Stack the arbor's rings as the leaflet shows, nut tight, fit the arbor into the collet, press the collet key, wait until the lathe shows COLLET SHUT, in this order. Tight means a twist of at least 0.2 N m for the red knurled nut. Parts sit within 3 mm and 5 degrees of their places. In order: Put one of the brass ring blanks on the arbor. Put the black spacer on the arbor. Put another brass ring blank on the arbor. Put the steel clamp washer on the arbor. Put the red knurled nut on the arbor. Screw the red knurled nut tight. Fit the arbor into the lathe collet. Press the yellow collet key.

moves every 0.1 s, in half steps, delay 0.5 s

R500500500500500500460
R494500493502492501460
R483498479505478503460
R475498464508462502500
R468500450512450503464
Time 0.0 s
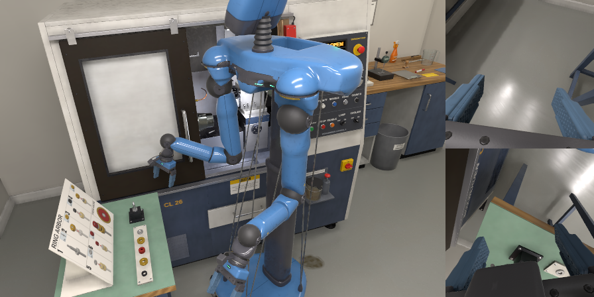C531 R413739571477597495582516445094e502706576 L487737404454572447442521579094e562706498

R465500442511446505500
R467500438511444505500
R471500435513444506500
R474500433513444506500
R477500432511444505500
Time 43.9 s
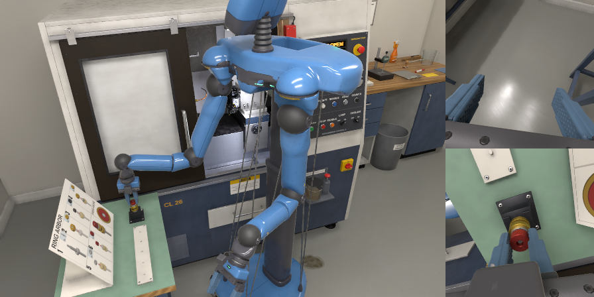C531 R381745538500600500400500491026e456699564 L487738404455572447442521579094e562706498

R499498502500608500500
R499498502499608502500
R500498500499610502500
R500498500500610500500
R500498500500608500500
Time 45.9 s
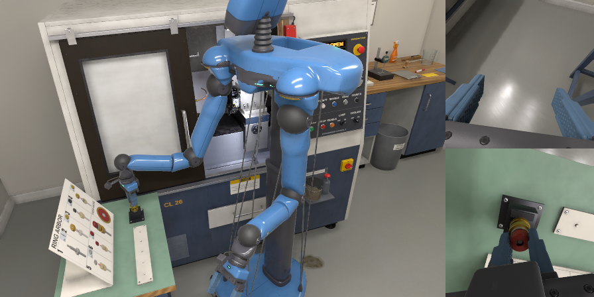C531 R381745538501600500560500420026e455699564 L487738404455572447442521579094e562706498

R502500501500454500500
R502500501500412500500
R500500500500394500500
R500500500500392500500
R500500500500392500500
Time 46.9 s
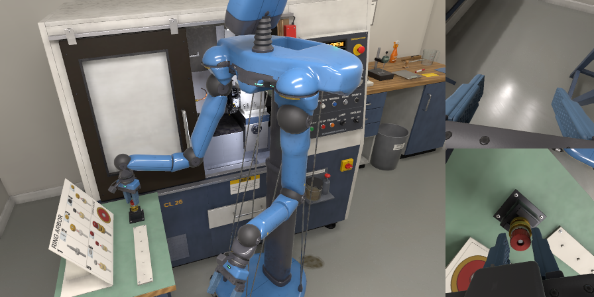C531 R381745538500600500597500474034e456699564 L487738404455572447442521579094e562706498

R499500502501392498500
R500500500500390500500
R500500500500392500500
R500498500500392500500
R500498500500392500500
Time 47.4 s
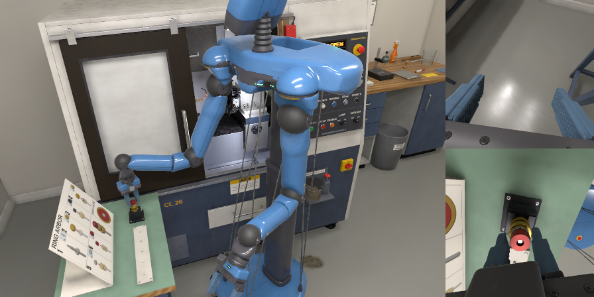C531 R381745538500600500571500571034e456699564 L487738404455572447442521579094e562706498

R500500500500392500500
R500500500500390500500
R500500500500390500500
R502500501500392500500
R502498501500392500500
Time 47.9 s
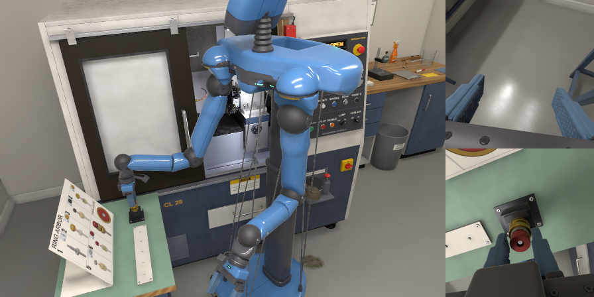C531 R381745538500600500474500597034e456699564 L487738404455572447442521579094e562706498

R500498500500392500500
R500500500500392500500
R500500500500392500500
R500500500500390500500
R500500500500390500500
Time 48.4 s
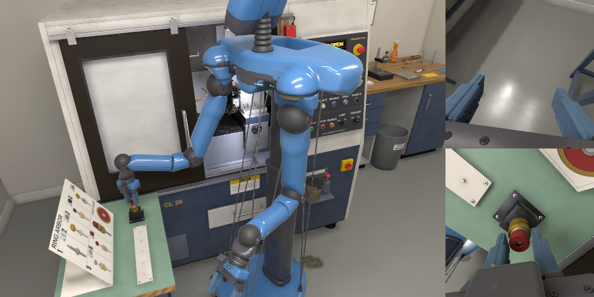C531 R381745538500600500404500526034e456699564 L487738404455572447442521579094e562706498

R500500500500392500467
R500498500499392502500
R500498500499398502500
R502500501500436500500
hold
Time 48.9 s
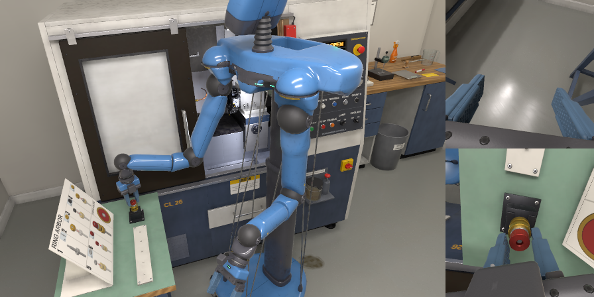C531 R381745538500600500429500430034e455699564 L487738404455572447442521579094e562706498

hold
hold
hold
hold
hold
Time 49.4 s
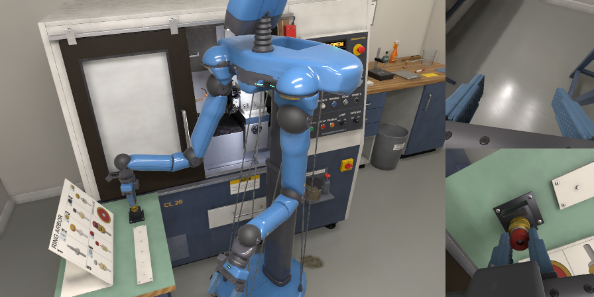C531 R381745538500600500511500401025e456699564 L487738404455572447442521579094e562706498

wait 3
R502502501500546500500
R502502501500592500500
R500502500500608500500
R500502500501610498500
R501502498501610498500
R501502498500608500500
R500502500500608500500
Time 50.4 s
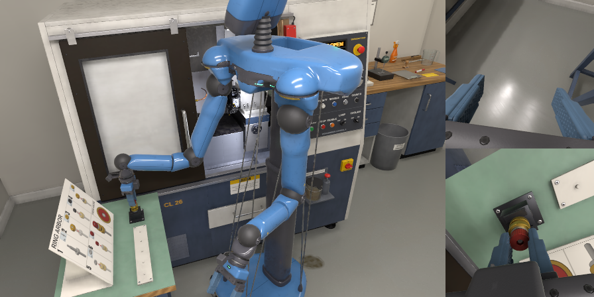C531 R381745538500600500497500400025e456699564 L487738404455572447442521579094e562706498

R500502500500610500500
R500502500500610500500
R500502500500608500500
R500502500500608500500
R498502499500610500500
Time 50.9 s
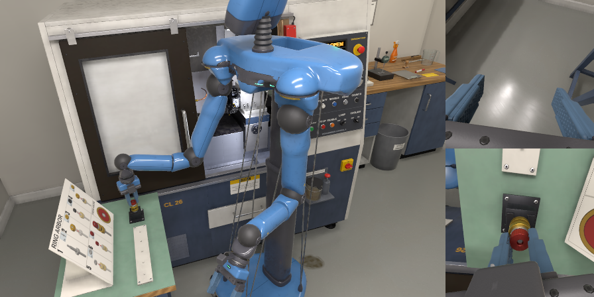C531 R381745538500600500412500452025e456699564 L487738404455572447442521579094e562706498

R498502499500610500500
R498502499500608500500
R497502501500608500500
R497502501499610502500
R499502502499610502500
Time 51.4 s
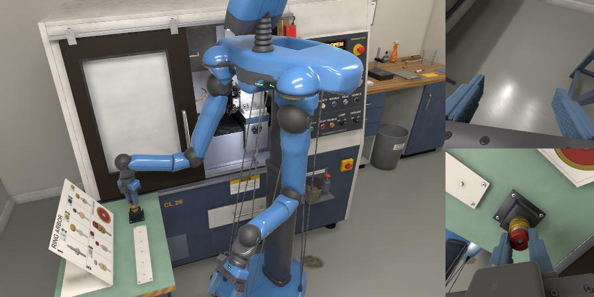C531 R381745538500600500414499551025e456699564 L488738404454572447442521579094e562706498

R497502501500608500500
R497502501500608500500
R499502502499610502500
R499502502499610502500
R499502502500610500500
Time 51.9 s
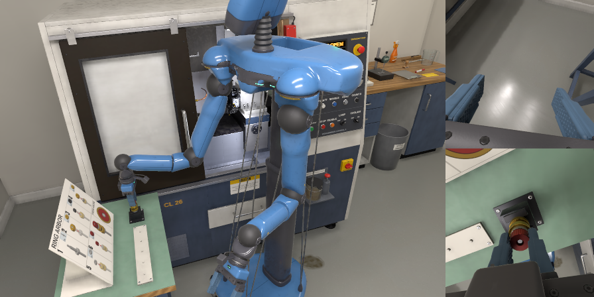C531 R381745538500600501502499600025e456699564 L488738404454572447442521579094e562706498

R499502502500608500500
R499502502500608500500
R499502502500610500500
R499502502500610500500
R499502502502608501500
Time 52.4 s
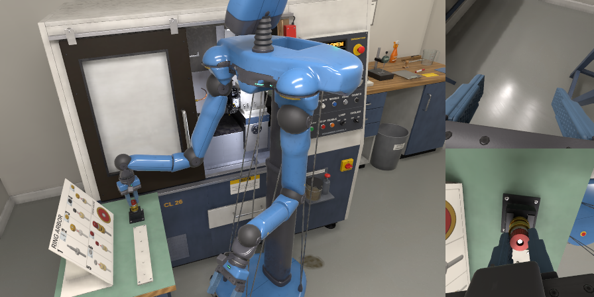C531 R381745538500600500587500549025e456699564 L488738404455572447442521579094e562706498

R499502502502600501510
R501502503500562500508
R501502503500522500500
hold
R500498500500492500500
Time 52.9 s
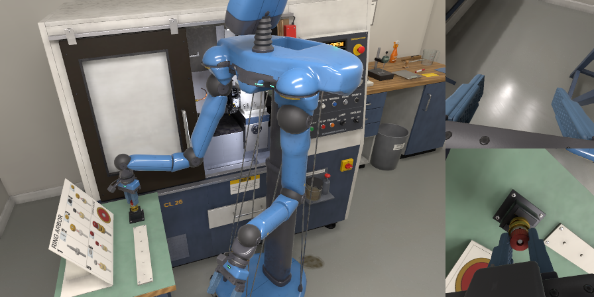C531 R381745538500600499586499449025e456699564 L488738404455572447442521579094e562706498

R501498498500452500500
R500498500500412500500
R500500500500396500500
R500500500500392500500
R500500500500390500500
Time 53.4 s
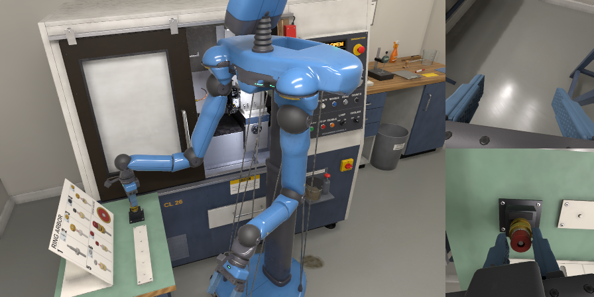C531 R381746538500600500552500414033e456699564 L487738404455572447442521579094e562706498

R500500500500392500500
R500498500500392500500
R500498500500392500500
R500500500500392500500
R500500500500392500500
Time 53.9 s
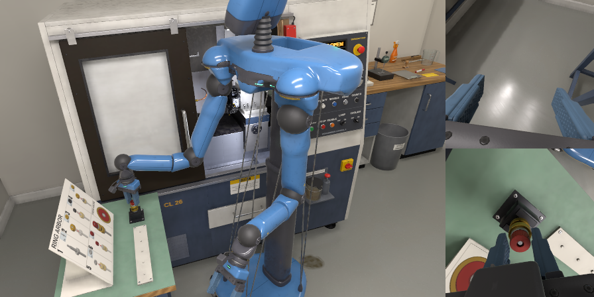C531 R381746538500600500597500475033e456699564 L487738404455572447442521579094e562706498

R500500500500390500500
R500500500500390500500
R500500500500392500500
R500500500500392500500
R502498501500392500500
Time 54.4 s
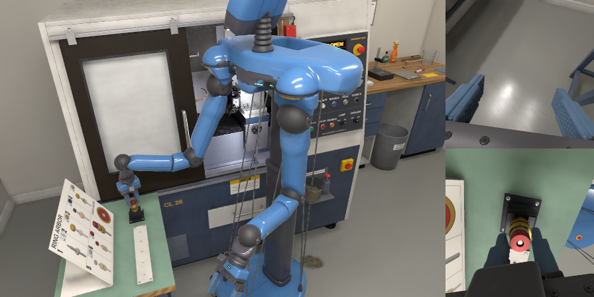C531 R381745538500600500571500570033e456699564 L487738404455572447442521579094e562706498

R502498501500392500500
R500500500500390500500
R500500500500392500500
R500500500500392500500
R500500500500390500500
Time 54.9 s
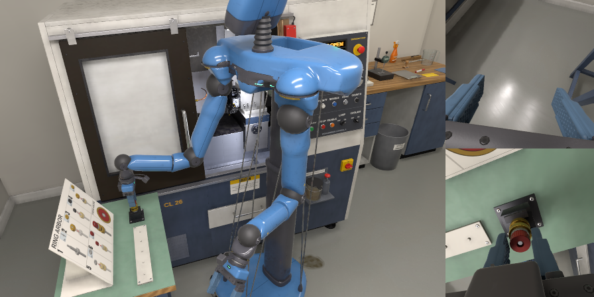C531 R381746538500600500474500597033e456699564 L487738404455572447442521579094e562706498

R500500500500390500500
R500498500500392500500
R500498500500392500500
R500500500500392500500
R500500500500392500500
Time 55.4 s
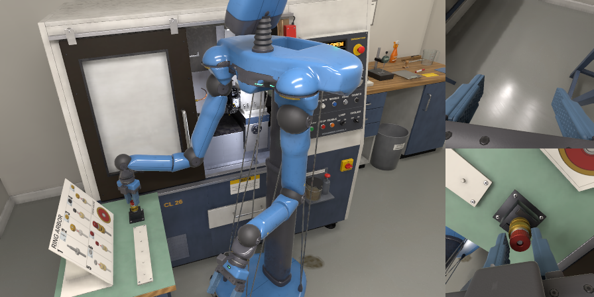C531 R381746538500600500404500527033e456699564 L487738404455572447442521579094e562706498

R500500500499390502467
R502500501499390502500
R502500501500400500500
R500498500500438500500
hold
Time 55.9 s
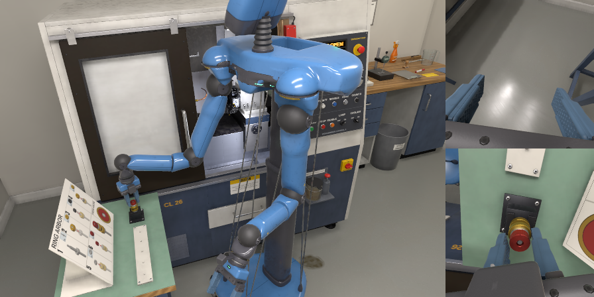C531 R381746538500600500429500430033e456699564 L487738404455572447442521579094e562706498

R500498500500498500500
hold
hold
hold
hold
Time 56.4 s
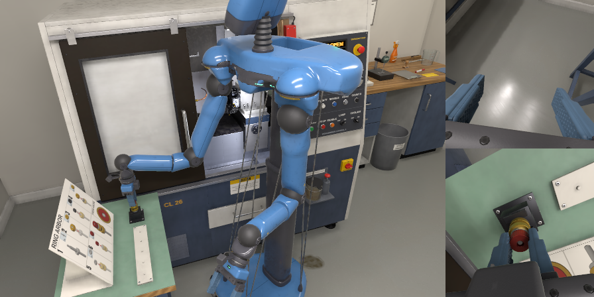C531 R381746538500600500510500401026e456699564 L487738404455572447442521579094e562706498

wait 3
R500496500500546500500
R500498500500592500500
R500498500500608500500
R500498500500608500500
R500498500500608500500
R500498500500610500500
R500498500500610500500
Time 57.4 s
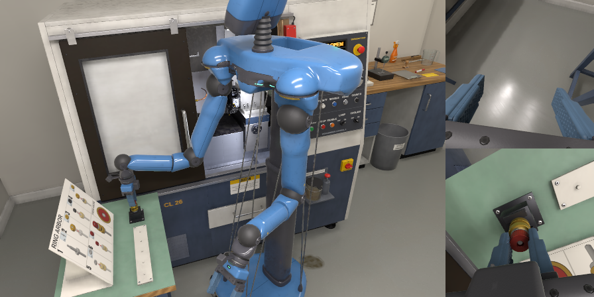C531 R381746538500600500497500400026e456699564 L487738404455572447442521579094e562706498

R500498500500608500500
R500498500500608500500
R500498500500608500500
R500498500500608500500
R500498500500610500500
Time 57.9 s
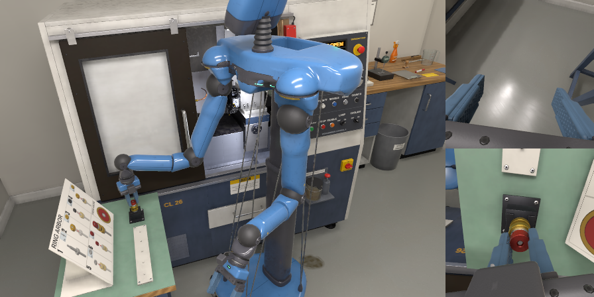C531 R381746538500600500412500452026e456699564 L487738404455572447442521579094e562706498

R500498500500610500500
R500498500502610501500
R500498500502608501500
R499498502499608502500
R499498502499608502500
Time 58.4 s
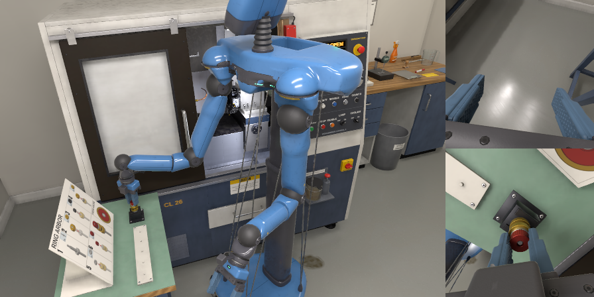C531 R381746538500600500414500551026e456699564 L487738404455572447442521579094e562706498

R500498500500608500500
R498498499500608500500
R500498500500610500500
R500498500499610502500
R500498500499608502500
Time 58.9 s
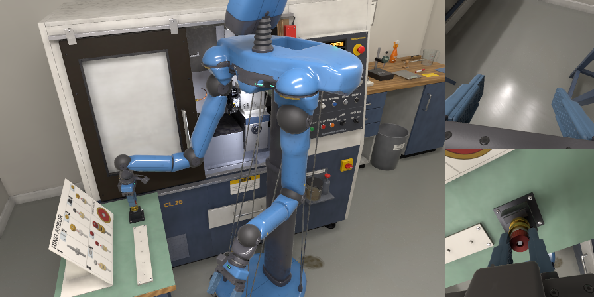C531 R381746538500600500502500600026e456699564 L487738404455572447442521579094e562706498

R500498500500608500500
R500498500500610500500
R500498500500610500500
R500498500500608500500
R500498500502608501500
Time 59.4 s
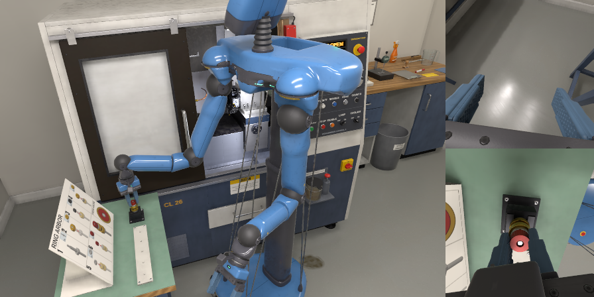C531 R381746538500600500587500548026e456699564 L487738404455572447442521579094e562706498

R500498500502602501510
R500498500499562502508
hold
R500496500500502500500
R500498500500492500500
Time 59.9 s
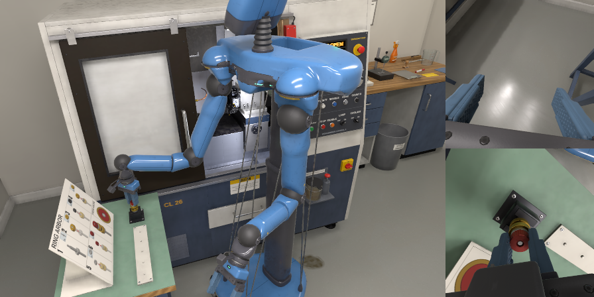C531 R381746538501600500586499449026e455699564 L487738404455572447442521579094e562706498

R500502500500454500500
R502502501500412500500
R500500500500394500500
R500498500500392500500
R500498500500392500500
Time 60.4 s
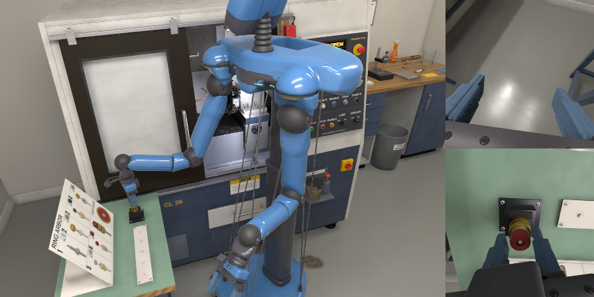C531 R381745538500600500552500415034e456699564 L487738404455572447442521579094e562706498

R502500501500392500500
R502500501500390500500
R500500500500392500500
R500500500500392500500
R500498500500390500500
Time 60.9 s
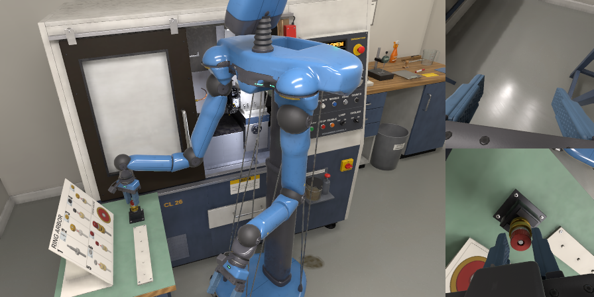C531 R381746538500600500597500475034e455699564 L487738404455572447442521579094e562706498

R500498500500390500500
R500500500500392500500
R500500500500392500500
R500500500500392500500
R500500500500392500500
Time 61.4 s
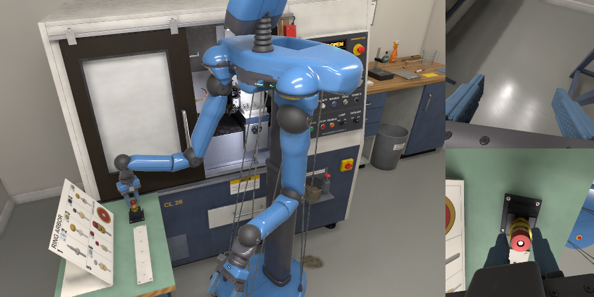C531 R381746538500600500571500571034e456699564 L487738404455572447442521579094e562706498

R502500501500390500500
R502498501500392500500
R500498500500392500500
R500500500500390500500
R500500500500390500500
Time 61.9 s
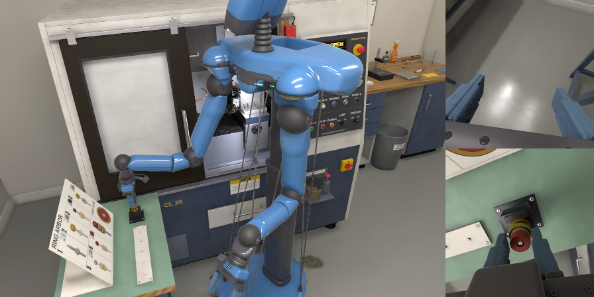C531 R381746538500600500475500597034e456699564 L487738404455572447442521579094e562706498

R500500500500392500500
R500500500500392500500
R500500500500392500500
R500498500500392500500
R500498500499392502500
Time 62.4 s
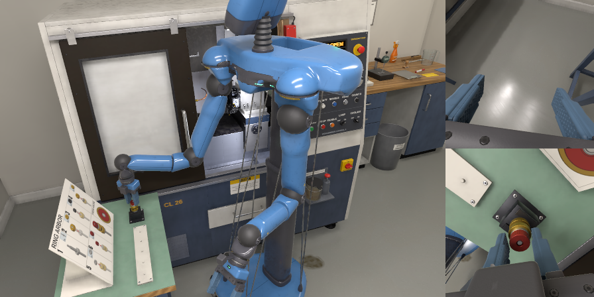C531 R381746538500600500403500526034e456699564 L487738404455572447442521579094e562706498

R500498500499390502466
R502500501500390500500
R502500501500400500500
R500500500500438500500
hold
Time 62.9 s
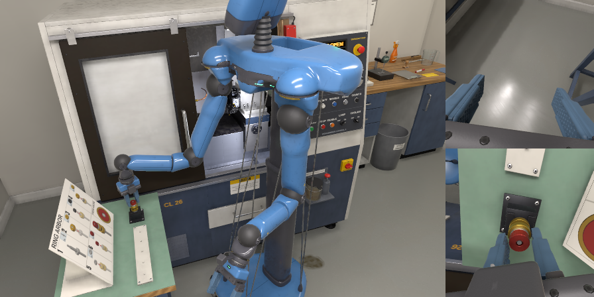C531 R381746538501600500429500430034e455699564 L487738404455572447442521579094e562706498

hold
hold
hold
hold
hold
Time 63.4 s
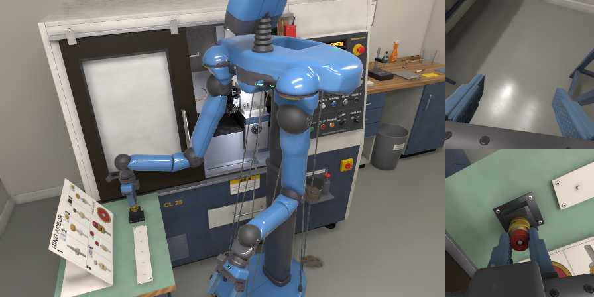C531 R381746538500600500510500401026e456699564 L487738404455572447442521579094e562706498

hold
R500502500
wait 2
R500502500500544500500
R500502500500590500500
R500502500500604500500
R500502500500606500500
R500502500500606500500
R500502500500606500500
R500502500500606500500
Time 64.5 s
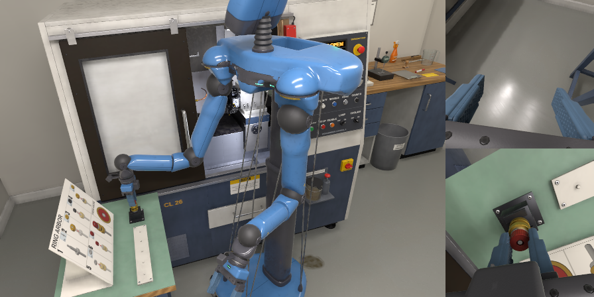C531 R381746538500600500498500400026e456699564 L488738404454572447442521579094e562706498

R500502500500606500500
R500502500500608500500
R500502500500608500500
R498502499500606500500
R498502499500606500500
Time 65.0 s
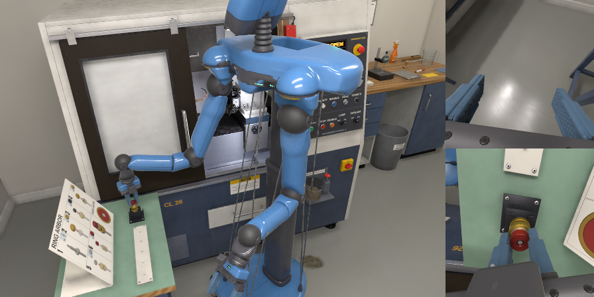C531 R381746538500600500415500448026e456699564 L488738404455572447442521579094e562706498

R498502499500608500500
R498502499500606500500
R500502500499606502500
R497502501499604502500
R497502501500596500500
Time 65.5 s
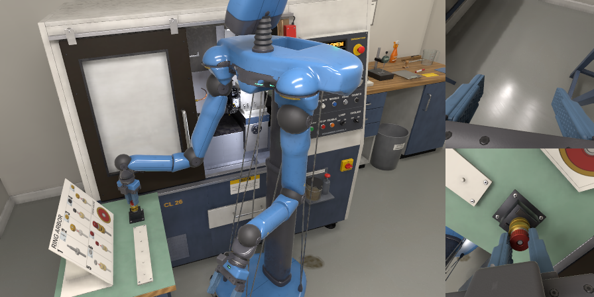C531 R381746538500600500410500544026e456699564 L488738404454572447442521579094e562706498

R497502501500584500500
R497502501499568502500
R500502500500552500500
R502500501500530500500
hold
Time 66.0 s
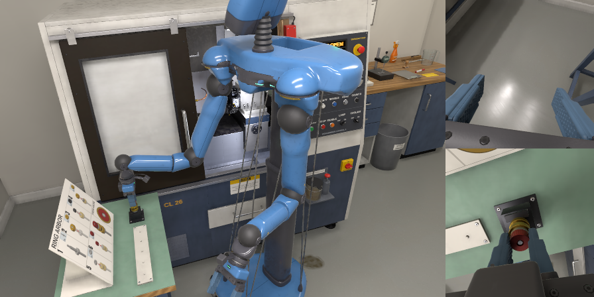C531 R381746538500600500489500599026e456699564 L488738404454572447442521579094e562706498

R500500500
hold
R500500500500506500500
R500500500500528500500
R500500500500552500500
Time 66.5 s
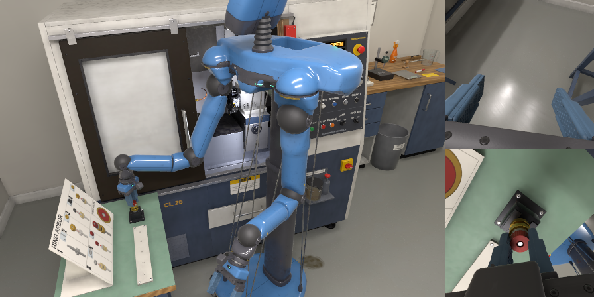C531 R381746538500600500543500590025e456699564 L487738404455572447442521579094e562706498

R500500500500564500500
R500500500500562500500
R500500500500538500500
hold
R500500500500504500500
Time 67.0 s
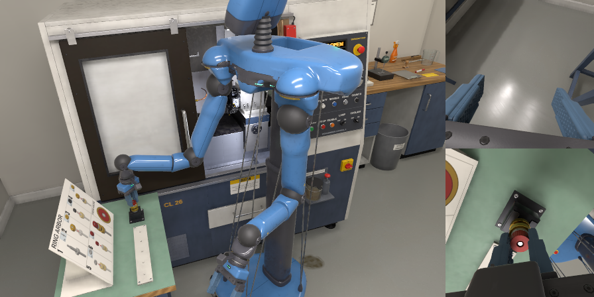C531 R381746538500600500556500583025e456699564 L487738404455572447442521579094e562706498

hold
R500500500500502500524
hold
hold
hold
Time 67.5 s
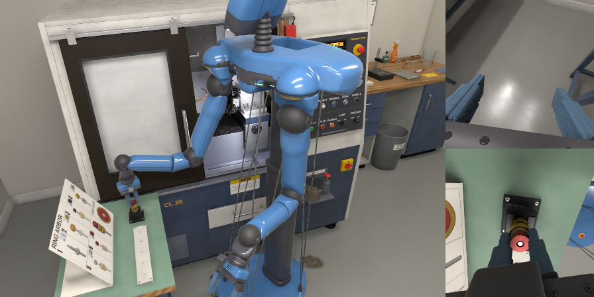C531 R381746538500600500580500559026e456699564 L487738404455572447442521579094e562706498

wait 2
R500500500500494500500
R500500500500454500500
R500500500500412500500
R500500500500396500500
R500498500500392500500
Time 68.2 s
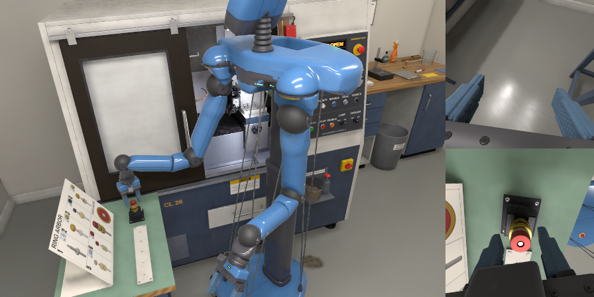C531 R381746538500600500581500559050e456699564 L487738404455572447442521579094e562706498

R500498500500392500500
R500500500499398502500
R500506500498436508500
R500512500495478515500
R500516500493496523500
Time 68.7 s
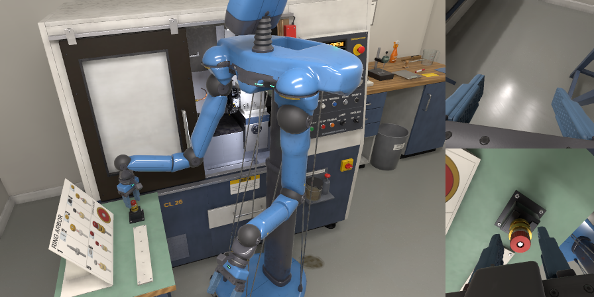C531 R381746538500600500538500592050e456699564 L487738404455572447442521579094e562706498

R498520499491498529500
R498522499490498531500
R496520498490498531500
R496514498491498524500
R498510499494500517500
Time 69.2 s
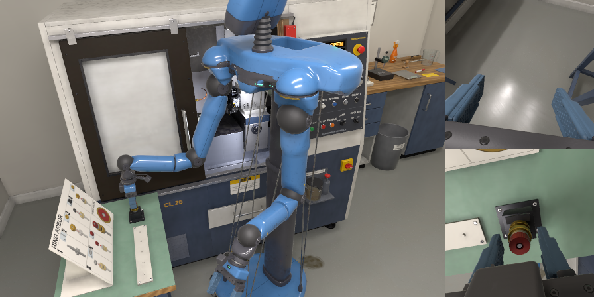C531 R381747538494600498469500595050e459700565 L487738404455572447442521579094e562706498

R498506499
hold
hold
R499500502500500500460
R499500502499500502460
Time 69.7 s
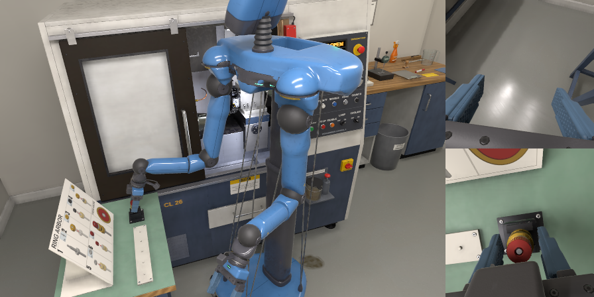C531 R380753537468594489467500594050e474705570 L488738404455572447442521579094e562706498

R500500500499500502460
hold
R502500501501500498460
R502500501501500498466
hold
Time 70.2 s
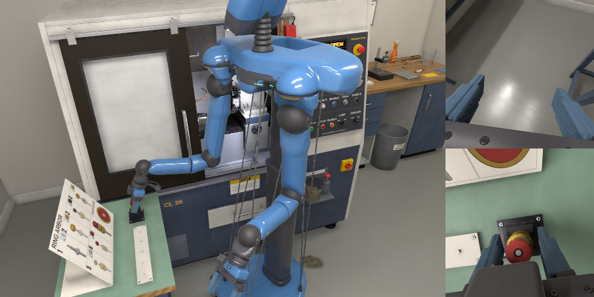C531 R380753537464593488467500595050e476705571 L487738404455572447442521579094e562706498

hold
hold
hold
R502480501
R502458501
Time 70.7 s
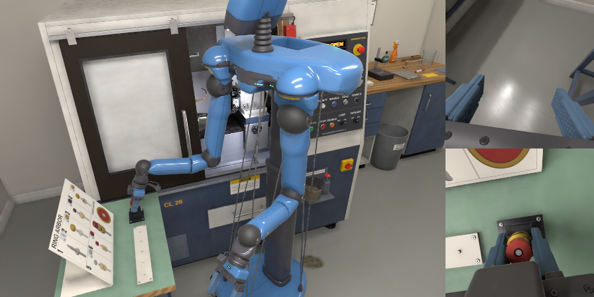C531 R380753537464593488467500595033e476705571 L487738404455572447442521579094e562706498

R502444501
R504440500500498500500
R521444499501494498500
R541450497504486495500
R572462498508478493500
R598474502510470489500
R610480505510466487500
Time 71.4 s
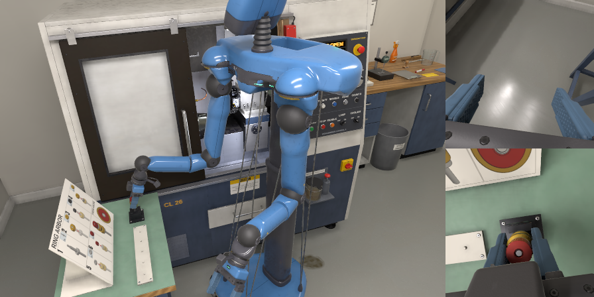C531 R380747537465593488467500595033e475705571 L487738404455572447442521579094e562706498

R607482508510466487500
R587488508507472490500
R563492507503480493500
R533496505503488495500
hold
